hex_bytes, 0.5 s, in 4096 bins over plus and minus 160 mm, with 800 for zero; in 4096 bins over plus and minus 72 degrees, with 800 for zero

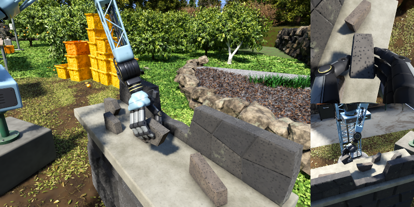R 0 410 716, 39 86 -32, -64 1 -77, 52, tips 0 -39 175, 30 36 178, 0 37 178, -30 37 178. Camera 568, 1 37 93, 100 -3 0

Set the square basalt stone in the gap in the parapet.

7DF6F17108A28126E4C1D800800800800800800800800800800800800
